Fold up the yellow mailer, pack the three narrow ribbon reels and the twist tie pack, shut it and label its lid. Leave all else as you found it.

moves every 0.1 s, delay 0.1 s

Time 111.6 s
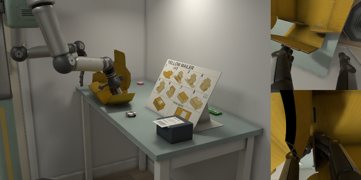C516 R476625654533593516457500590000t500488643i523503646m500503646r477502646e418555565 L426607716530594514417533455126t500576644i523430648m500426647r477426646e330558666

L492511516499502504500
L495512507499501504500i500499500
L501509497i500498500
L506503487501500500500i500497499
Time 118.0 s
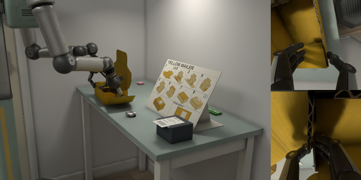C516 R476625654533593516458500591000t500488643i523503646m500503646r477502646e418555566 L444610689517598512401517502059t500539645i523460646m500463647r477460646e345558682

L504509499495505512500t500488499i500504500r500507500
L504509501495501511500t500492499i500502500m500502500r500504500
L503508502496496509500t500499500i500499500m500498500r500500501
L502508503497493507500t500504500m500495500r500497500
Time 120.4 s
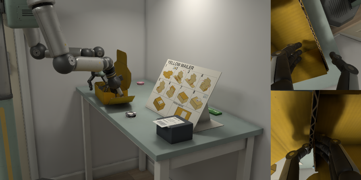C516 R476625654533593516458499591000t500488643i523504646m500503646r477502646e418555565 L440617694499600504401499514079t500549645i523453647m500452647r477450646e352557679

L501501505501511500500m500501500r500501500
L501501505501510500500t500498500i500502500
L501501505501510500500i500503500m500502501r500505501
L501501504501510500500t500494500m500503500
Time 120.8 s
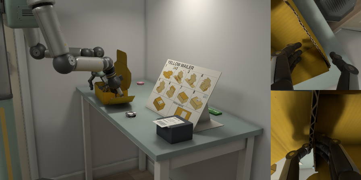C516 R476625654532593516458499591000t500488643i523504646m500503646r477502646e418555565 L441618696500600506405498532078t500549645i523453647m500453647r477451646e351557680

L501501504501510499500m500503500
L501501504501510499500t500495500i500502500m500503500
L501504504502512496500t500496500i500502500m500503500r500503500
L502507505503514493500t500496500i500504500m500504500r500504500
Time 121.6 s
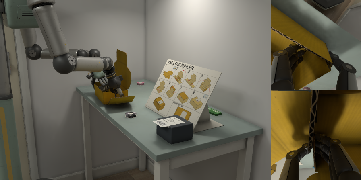C516 R476625654533593516458500591000t500488643i523504646m500503646r477502646e418555565 L443621699517598509426507567061t500539645i523460647m500461647r477457646e343558680

L502502503501515493500t500495500i500504500m500504500r500506500
L502502503500515494500t500496500i500504500m500504500r500506500
L503503502500515494500t500495500i500504500m500504500r500506500e497500486
L503503502500515493500t500496499i500504500m500504500r500506500
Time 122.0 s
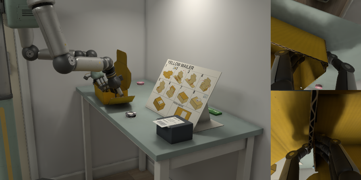C516 R476625654533593516458500591000t500488643i523504646m500503646r477502646e418555565 L444621701528596505444512582052t500535645i523464647m500465647r477462646e340559675

L503502502499515493500t500496499i500504500m500505500r500505500
L502502501499514494500t500495499i500504499m500505499r500505499
L502501500499509496500t500495499i500504499m500505499r500505499
L502500499499504498500t500494499i500505499m500505499r500505499
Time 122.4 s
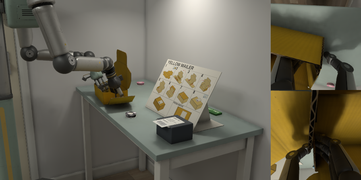C516 R476625654533593516458500591000t500488643i523504646m500503646r477502646e418555565 L445622701536593498461517590045t500531644i523467646m500468646r477467646e340559671

L501499497t500494499i500505500m500506500r500504500
L501499496t500494499i500506499m500506499r500504500
L502499495t500494499i500506499m500506499r500505500
L503498493t500493499i500506499m500506499r500505500
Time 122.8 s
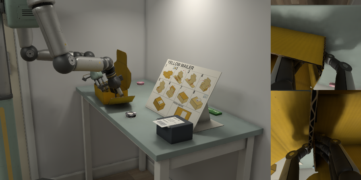C516 R476625654532593516458500591000t500488643i523504646m500503646r477502646e418555565 L446622700537593497463518591035t500525643i523472646m500473646r477472646e341559670

Lt500491499i500505500r500505500
L502500497t500489497m500504500
L502501499t500486496i500504500m500504500r500504499
L501501499t500485496i500504500m500505500
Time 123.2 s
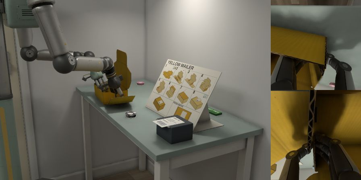C516 R476625654533593516458500591000t500488643i523504646m500503646r477502646e418555565 L446622699536593497462517591032t500526644i523475646m500476646r477477646e341559670

L501500500t500485496i500505499m500505499r500504499
L501499500t500485496i500506499m500506499r500505499
L501499501t500485495i500507498m500508498r500507499
L500498501t500485495i500508498m500509498
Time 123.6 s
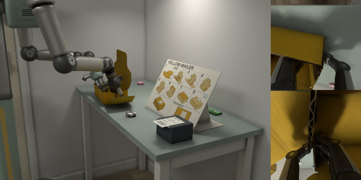C516 R476625654533593516458500591000t500488643i523504646m500503646r477502646e418555565 L446622700536593497463518591027t500522644i523477646m500477646r477478646e341559670

Lt500484495i500508498m500510498r500509498
L501498499t500484494i500509498
L501498499t500483494i500509498m500511497r500510497
Lt500483493i500509498r500510497
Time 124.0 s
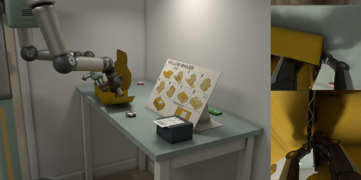C516 R476625654533593516458500591000t500488643i523504646m500503646r477502646e418555565 L446621701536593497463517591023t500520643i523479646m500479647r477479646e341559670

L501498499t500482493r500510497
hold
Lt500481492i500509497m500511496r500510496
hold
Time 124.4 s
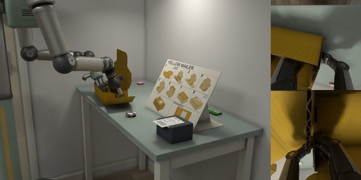C516 R476625654533593516458500591000t500488643i523504646m500503646r477502646e418555565 L445621701536593497463517591021t500519643i523480646m500480646r477480646e341559670

Lt500480491i500509497m500512496r500511496
hold
hold
Lt500480491i500509497m500512496r500512496
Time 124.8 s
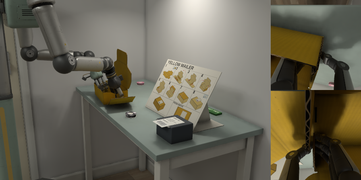C516 R476625654532593516458500591000t500488643i523504646m500503646r477502646e418555565 L445621701536593497463517591019t500518642i523481646m500481646r477481645e341559670

hold
Lt500478490i500510496m500512495r500513495
hold
hold
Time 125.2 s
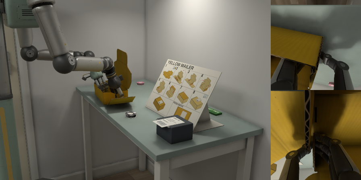C516 R476625654532593516458500591000t500488643i523504646m500503646r477502646e418555565 L445621701536593497463517591017t500517642i523482645m500482646r477481645e341559670

hold
hold
L502500497501500500500
L502502497502500500500
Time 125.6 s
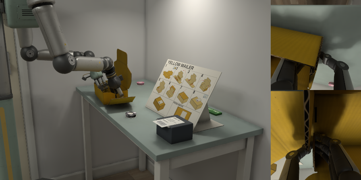C516 R476625654532593516458500591000t500488643i523504646m500503646r477502646e418555565 L445622701536593498462516591016t500516642i523483645m500482646r477482645e340559671

L502503497502500500500
L502503497501500501500
L502503497501500501500
L502503497502500500500
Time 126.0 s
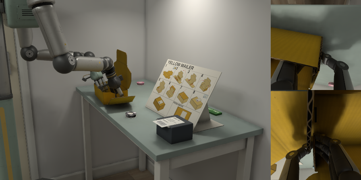C516 R476625654533593516458500591000t500488643i523503646m500503646r477502646e418555565 L445623701534594501462513592015t500516642i523483645m500483645r477483645e340559674

hold
hold
hold
Rt500523488i500486494m500487494r500488494 L502498497497501499500
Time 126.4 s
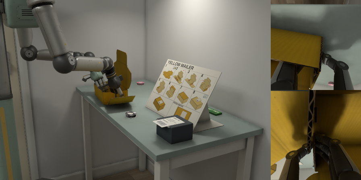C516 R476625654533593516458500591000t500488643i523504646m500503646r477502646e418555565 L445623701535594502462512592015t500516642i523483644m500483645r477483645e339559675

R498509498t500525487i500485493m500486493r500487493 L502495498495501498500
R498504498500500500500t500525486 L502496497496500498500
R499500498t500519490i500489495m500489495r500490495
R499499499t500507497i500496498m500496498r500497498 L501498497
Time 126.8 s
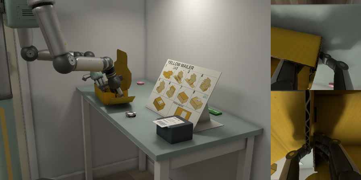C516 R476624654533593515458500591000t500488643i523504646m500502646r477501646e418555565 L445622701536593497463517591014t500515642i523484645m500483645r477482645e341559671

Rt500499500i500500499m500501500r500501500 Lt500482492i500507498m500511496r500512496
Ri500500499 Lt500481492i500509498m500513496r500515495
Rm500501500r500502501
Rt500500499i500500499r500502500
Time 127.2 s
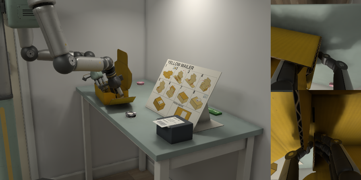C516 R476624654533593515458500591001t500485644i523506647m500504646r477502645e418555565 L446622701536593497463517591011t500513641i523484645m500483645r477483645e341559670

Rt500498499i500502499m500503499r500504500 Lt500481491i500510497m500514495r500516494
Rt500493500i500508499m500509500r500509500
Rt500491501i500512500m500512501r500513501
Rt500493501i500509501m500510501 Lt500481491i500511497m500515495r500516494
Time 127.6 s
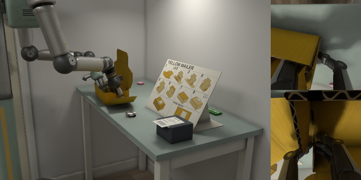C516 R476624654533593515458500591009t500481644i523510646m500509646r477507646e418555565 L446622701536593497463517591010t500512641i523485645m500484646r477484645e341559670

Rt500497501i500505501r500507501
Rt500500501m500503500e507498499
Rt500504500e516495497
Rt500504500r500501500e522492496
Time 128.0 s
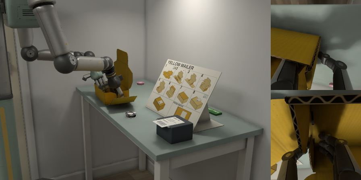C516 R476624654533593515458500591021t500478645i523516646m500517647r477516647e421554564 L446622701536593497463518591009t500512642i523485646m500485646r477484646e341559670

Rt500505498i500498499m500497499r500498499e523491497
R499500500t500509496i500495498m500495498r500495498e522490499
Rt500505498i500497499m500497499r500497499e522489500
R498496500t500498501i500503501m500503501r500503501e517492500
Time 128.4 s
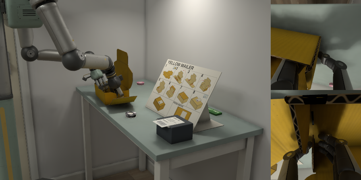C516 R476624654533593515458500591013t500483643i523514645m500514645r477514645e428551563 L446622701536593497463518591009t500512642i523486646m500485646r477484646e341559670

R499491499t500481504i500519503m500520503r500520503e506498500
R498480499t500465503i500530503m500530503r500533502e496502500
R496469499500500501500t500464501i500534500m500534500r500535500e488506501
R495464501502501504500t500474499i500525499m500525499
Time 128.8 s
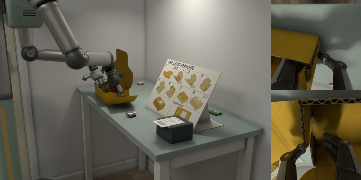C516 R476619653533593516458500591053t500464646i523534648m500534649r477536648e432549562 L446622701536593497463518591008t500512642i523486646m500486646r477485646e341559670

R496467503503501509500m500514498
R498472503504502512500r500505499
R498477502504502513500
R497479503503502512500
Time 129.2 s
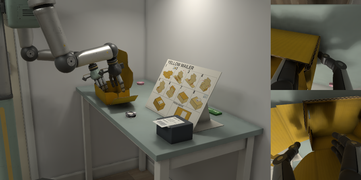C516 R475605655520596521460489591090t500445645i523553647m500553647r477553647e418555572 L446622701536593497463518591008t500512642i523486646m500486646r477485646e341559670

R491490517502501508500
R485502536
R484506544498499502500
R485504543496498504500 Lt500482492i500510496m500514494
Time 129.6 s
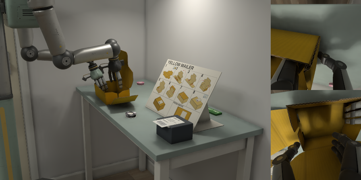C516 R470603665511597523463483591091t500445645i523553647m500554647r477554647e410555591 L446622701536593497463518591008t500512642i523486646m500486646r477485646e341559670

R486500545495498505500
R485499546495497505500
R489500532497498503500
R493500517
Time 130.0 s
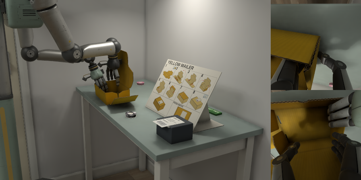C516 R465604684503599516461486591091t500445645i523553647m500554647r477554647e418549603 L446622701536593497463518591008t500511642i523486646m500486646r477485646e341559670

R496501507
R496501505
R496502506
R496501507
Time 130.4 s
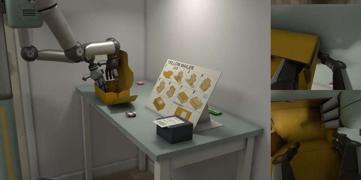C516 R463605688503599516461487591091t500445645i523553647m500554647r477554647e421546606 L446622701536593497463517591008t500511642i523486646m500486646r477485646e341559670

R496501508
R496501507
R497501504
hold
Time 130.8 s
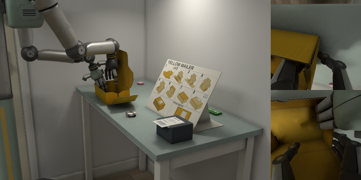C516 R462606692503599516461487591091t500445645i523553647m500554647r477554647e422546607 L446622701536593497463518591008t500511642i523486646m500486646r477485646e341559670

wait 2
Lt500483492m500515493r500515493
R499498499
L499499499
R498498499
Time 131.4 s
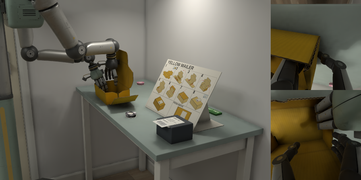C516 R462605692503599516461486591091t500445645i523553647m500554647r477554647e422545607 L446622701536593497463517591008t500511642i523486646m500486646r477485645e341559670

hold
hold
hold
R503501498
R505503498
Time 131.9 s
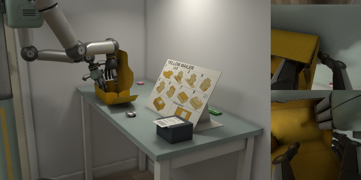C516 R461605692503599516461486591091t500445645i523553647m500554647r477554647e422545607 L446622701536593497463517591008t500511642i523486646m500486646r477485645e341559670

R504504498
R501505498
R500506497
R500507497
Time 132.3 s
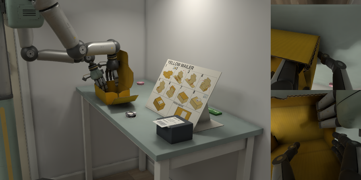C516 R463607691503599516461486591091t500445645i523555647m500554647r477554647e424545606 L446622701536593497463517591008t500512642i523486646m500486646r477486645e341559670

R500508496i500499500 L500497500t500481491i500513495m500517492r500517492
R499509496
R499511496i500496501
R499513496i500493502
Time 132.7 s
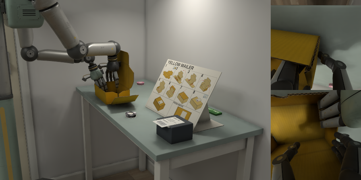C516 R463609691502598518461485591091t500445645i523559645m500554647r477554647e424545605 L445623701536593497463517591006t500512643i523488645m500488646r477488645e341559670

R500514495498500499500i500490503 Lt500479490i500510496m500513494r500513494
R499515495i500486503
R499514495i500482504 Lt500478489i500508497r500511495
Ri500477505
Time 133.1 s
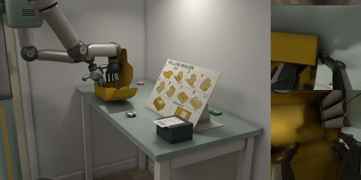C516 R464611691500598521460481590091t500445645i523568643m500554647r477554647e425546604 L445623701536593497463518591004t500512644i523490645m500491644r477491644e341559670

Ri500473505
Ri500470505
R498510496i500468505
R498507497i500465505
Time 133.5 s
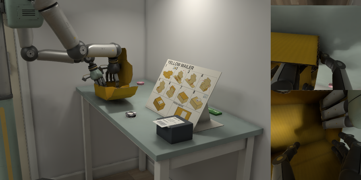C516 R464611691500598522460480590091t500444645i523568643m500554647r477554647e425546604 L445623701536593497463518591003t500512644i523490645m500491645r477491644e341559670

R498503497i500464505 Lt500477488r500511496
R498501498i500464504
R497500498i500467502
R497498499 Li500510496m500514494r500515493
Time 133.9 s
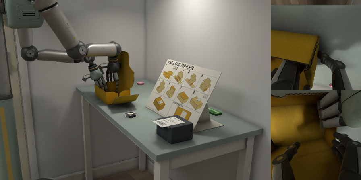C516 R463609691500598521461481590091t500444645i523552647m500553647r477554647e424545606 L446623700536593497463517591003t500511643i523490645m500489645r477489645e341559671

R498495498
R498493497i500480499
R498492497i500484499
R498494498i500499499
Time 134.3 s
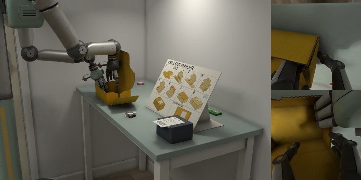C516 R463607692501598518461484591092t500444645i523539649m500553647r477554647e423545607 L446622701537593497463518591003t500510643i523490645m500489646r477488645e341559670

Ri500518500
Ri500521499
Ri500517499
hold
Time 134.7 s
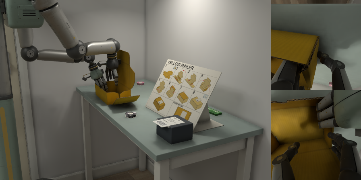C516 R463605692502599516461486591092t500444645i523548648m500553647r477554647e423545607 L446622701536593497463517591003t500510643i523489645m500489645r477489645e341559670

Lt500482491i500508497m500513495r500512495
Lt500488494i500505498m500510496r500509496
L499499499t500492497i500503499m500508497r500507497
Lt500494498i500502500m500506498r500506498
Lt500496499i500501500m500505498r500505498
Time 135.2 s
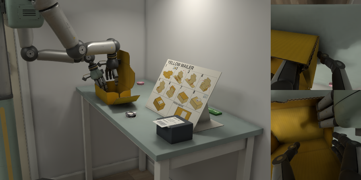C516 R463605692502599516461486591091t500445645i523553647m500553647r477554647e423545607 L446622701536593497463517591004t500511644i523489646m500489646r477489645e341559670

Lt500497499i500501500m500504499
Lt500497499i500500499
Lt500498499m500503499r500504499
Li500499500
R500500500499500501500 Lr500503499
R501503502498499505500
R501506503497499507500 Lm500502499
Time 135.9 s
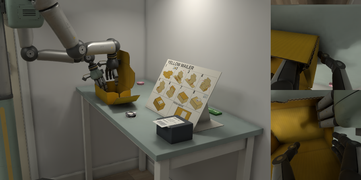C516 R463606692502599516461486591091t500444645i523554647m500553647r477554647e423545608 L446622701536593497463518591006t500513644i523488646m500489646r477488646e341559670

R500507500 Li500501500m500503499r500504498
R500505498
R500504496500500500500
R499504497
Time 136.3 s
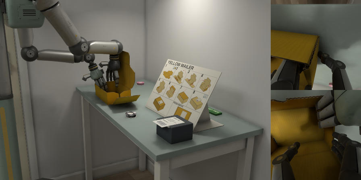C516 R463609692495599513461486591092t500444645i523554647m500554647r477554647e425542611 L446622701536593497463518591006t500513644i523488646m500488646r477488646e341559670

R500506497
R500507497 Lr500503499
R500509496i500498500
R500510496
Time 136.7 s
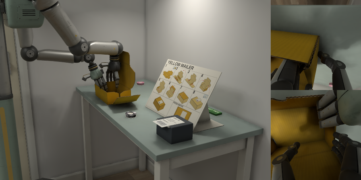C516 R463609692495599515460485590093t500444645i523556646m500555646r477555646e426542611 L445622701536593497463518591006t500513644i523488646m500489646r477489645e341559670

Ri500497500
Ri500496501m500497501 Li500502499m500502499
Ri500495501
Rm500496501r500497501
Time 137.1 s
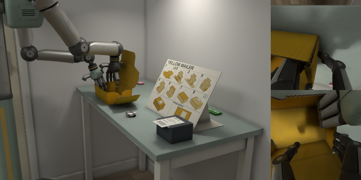C516 R464610692495598517460483590094t500445645i523557646m500556646r477556646e426542610 L445622701536593497463517591006t500513644i523488646m500489646r477489646e341559670

Ri500494501
R499509497m500496502
R499511495i500493501m500495502r500496502 L501499501
R499513494 L503499501
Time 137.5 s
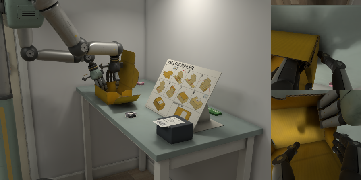C516 R464610692495598517460482590094t500445645i523556646m500556646r477556646e426543609 L446622701536593497463517591006t500513644i523489646m500489646r477489646e341559670

R499516493 L504498501
R499518492i500492502m500493502
R499519491i500491502r500494502
R498520491i500489502m500491502r500493502 L502500501
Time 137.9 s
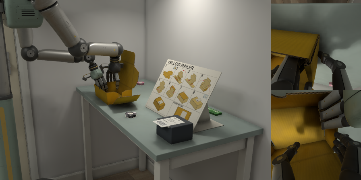C516 R464611691494598520460480589097t500445645i523559646m500559646r477558646e426543608 L446622701536593497463517591006t500513644i523489646m500489646r477489646e342559671

Ri500487502m500489502r500491502
Ri500485502m500487502r500489502
Ri500484502m500486502r500488501 Lt500496498i500501500
Ri500483501m500485501r500487501
Ri500482501m500484501r500486501
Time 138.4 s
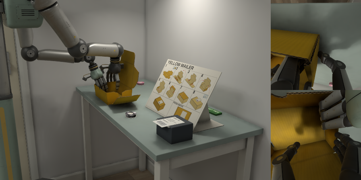C516 R464611691494598521461478589097t500444645i523560646m500559646r477559646e426544607 L446622701536593497463517591006t500513644i523489646m500489646r477489646e342559671

Ri500482501m500484501r500486501
R498519492i500481502m500484502
R498520490i500481502m500484502r500486502
R498522489i500481502m500483502r500486502
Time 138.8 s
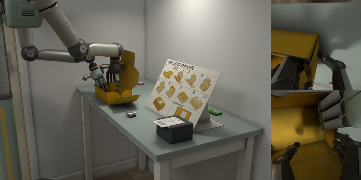C516 R464611691494597521461478589095t500444645i523557645m500557646r477557646e426544608 L446622701536593497463518591006t500513644i523488646m500489646r477489646e342559671

R498524489i500480502r500485502
R498526488i500479502m500482502
R498527487m500481502r500484502
R498528487i500477503m500480502r500483502
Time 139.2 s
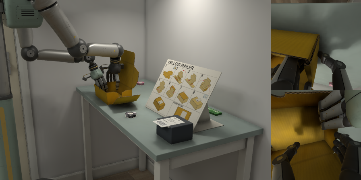C516 R464611691493597523461476589096t500444645i523558645m500558646r477557646e426544607 L446622701536593497463518591006t500513644i523488646m500489646r477489646e342559671

R498528487i500476503m500479502r500482502
Ri500475503m500478502r500481502
Ri500473502m500476502r500480501
Ri500472502m500475502r500479501
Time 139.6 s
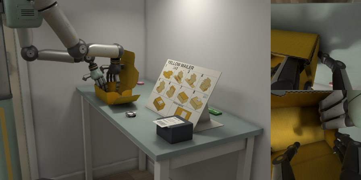C516 R464612691492597524461475588097t500444645i523560645m500559646r477558646e426544606 L446622701537593497463518591006t500513644i523488646m500489646r477489646e342559671

R497526489i500471502m500474502r500478501 Lt500497499i500501500m500501500r500501500
R497524490i500470502m500473501r500477501 L500499500t500499500i500501500
R497522490i500469502m500473501r500477501 L499498499t500501500i500499500m500499500r500499500
R498520491m500473501r500477501
